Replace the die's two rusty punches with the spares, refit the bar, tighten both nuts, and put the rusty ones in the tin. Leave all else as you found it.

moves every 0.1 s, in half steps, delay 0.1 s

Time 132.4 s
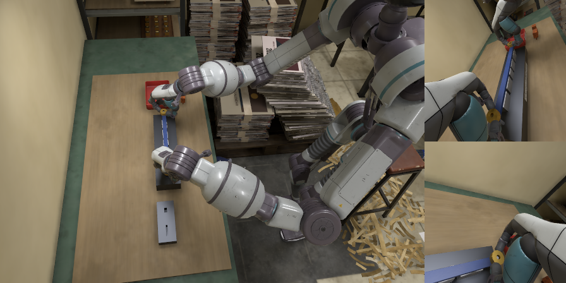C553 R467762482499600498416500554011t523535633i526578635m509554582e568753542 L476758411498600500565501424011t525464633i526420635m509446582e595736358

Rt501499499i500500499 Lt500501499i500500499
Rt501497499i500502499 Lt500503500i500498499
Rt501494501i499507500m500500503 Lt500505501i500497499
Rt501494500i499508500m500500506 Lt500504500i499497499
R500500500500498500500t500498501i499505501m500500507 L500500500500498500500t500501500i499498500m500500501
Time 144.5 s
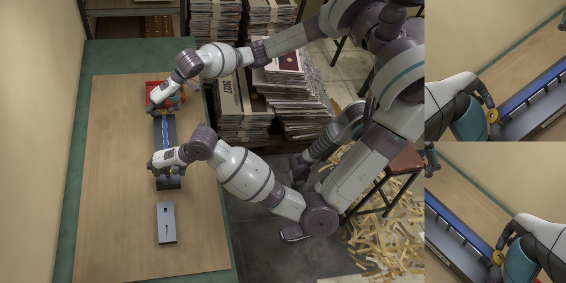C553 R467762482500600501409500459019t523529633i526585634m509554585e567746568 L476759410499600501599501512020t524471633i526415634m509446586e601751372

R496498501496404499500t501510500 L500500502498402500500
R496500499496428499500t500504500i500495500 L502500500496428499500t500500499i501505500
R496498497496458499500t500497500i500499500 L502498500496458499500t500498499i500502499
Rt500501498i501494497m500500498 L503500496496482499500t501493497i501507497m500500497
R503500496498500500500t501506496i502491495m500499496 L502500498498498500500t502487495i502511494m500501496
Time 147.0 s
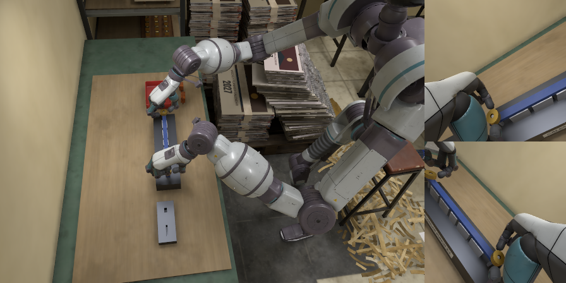C553 R467762482500600501423501436018t524530634i525585635m509554591e564739574 L477759410499600501592501538017t524469633i526417635m509446590e598753380

R496498499496428501500t500504499 L500498500498426500500t500498500i501505500
R496498497496458499500t500499499i500498499 L500498500496458501500t501499499i501502499
Rt500504497i501491497m500500497 L501500496496484499500t501494497i501507497m500500497
R500500498500500498500t501511495i503485494m500499496 L503500496498500500500t502487495i502512494m500501496
R500500500500534498500t501515494i502486494e524536482 L502500498498532500500t502485494i502513494
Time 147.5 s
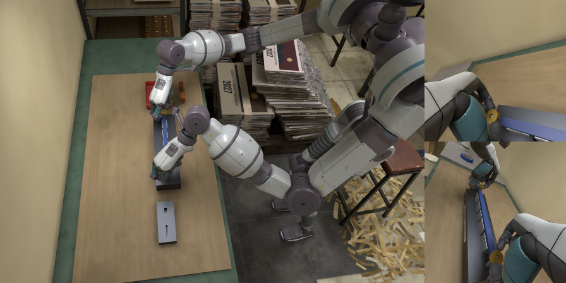C553 R466762482499600499459499409014t524534633i526583634m509555593e560734574 L477759410498600501567501574012t524466633i527421635m509445592e593754390

R500500500500572498500i502490496m500500496e542558473 L500500498498570500500t502483494i503514494m500500496
R504500499500596500500t501515494i501488496m500500496 L500500498500594500500m500500496
R502498498500602500500i502488496m500500496 L498500498502602498500t501484494m500500496
R500500500500606500500m500500496 L498500500502606498500i502515493m500500496
R500502500500608498500t503514494m500500496 L498500500502608500500m500500496
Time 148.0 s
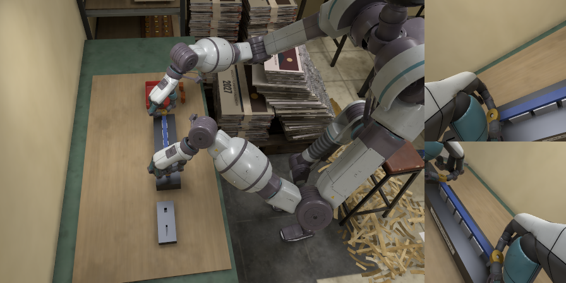C553 R467762482500600499414500448009t523537633i526579634m509554586e568745569 L477759410499600499597501524009t525463633i527422635m509446585e600751375

R500500500502610498500 L498500498504608501500
R500500498502608498500m500500496 L498500498504606499500m500500497
R500500498504600499500t502512495i502491496m500500498 L498500500504598499500t502489496i502512495
R500500500504572501500t501504499i501497499m500500501 L498500500504570499500t500496498i501505498m500499500
R500500500504540501500t501500500i500501500 L501502504504540499500t498500499i501501499m500500502
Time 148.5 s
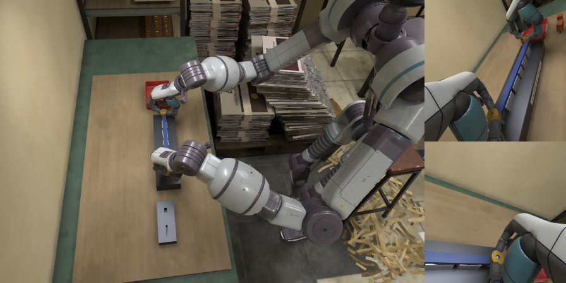C553 R467762482500600498408501538010t523536633i527578634m509554580e569754545 L476759410498600498577500436009t525462633i526420636m509446580e597739359

R500500500502518498500t501500500 L503502507502518498500t498501500i501501499
R500500502502506498500t500499500i499501500 Lt499501500i501501499
Ri499501500 Lt500502500i501501499
Rt500496500i499503500 L505500505t500503500i501499499
R500498500t501495501i500504500 Lt500506501i500496499m500500503
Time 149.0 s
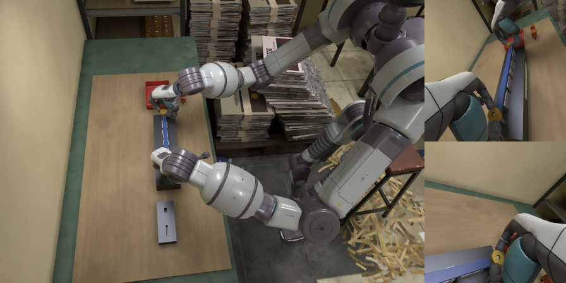C553 R467762482500600499416500554012t523534633i526580634m509554583e568754539 L475759410498600500565501424012t524464633i526418636m509446582e594736359

Rt501496500 Lt500505500i500496499m500500507
R500498500500498500500t501499499i500502500m500500503 L503500505500498500500t500502500i499497499m500500508
R498500500500468500500t500501499i499502501m500500506 L502500502500468500500m500500506
R498500500500430500500m500500507e510494579 L500500500500430500500m500500504
R499500504500406502500m500500506 L502500500500406500500i500501500
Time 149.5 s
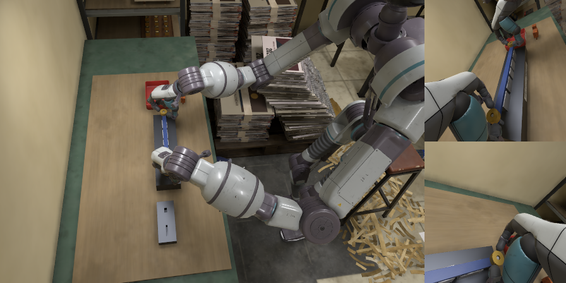C553 R467762482500600500412500547018t524530633i526584634m509554585e568754541 L476759410499600500571501429019t524469633i525413635m509446590e596737359

R499498506498396502500m500500504 L503498505500398502500
R499500504498394502500m500500503 L501500504500396502500e512552557
R496498499498392502500 L500500500500394502500
R496500499498392500500t500502500i500498500 L500500498498392502500t500498500i500502500
R496498499496394499500t500505500i500495500 L500498500498394500500t500496501i500504501
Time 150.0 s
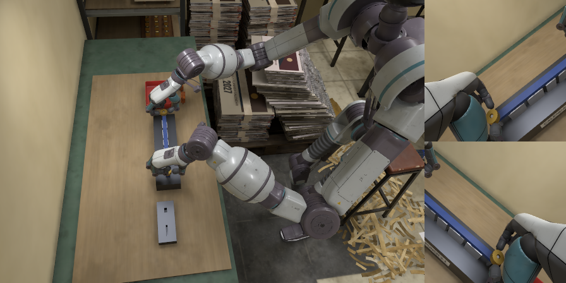C553 R467762482500600501408500460018t524531633i525585635m509554592e568747566 L476759410499600501599501511019t524469633i525414635m509446592e601749369

R498498500496400499500 L502498502498400500500i500504501
R496498499496428499500i500495500 L502498500496428499500t500498500i500504500
R496500499496460499500t500498500i500499500 L502500498494460499500t501502499i501505500
R501502496t500501499i500497499m500500499 L503500496496484499500t500501499i500501499
R501500496498502500500t501508497i502492496m500500497 L502500498498502500500t501495498i501505498m500500498
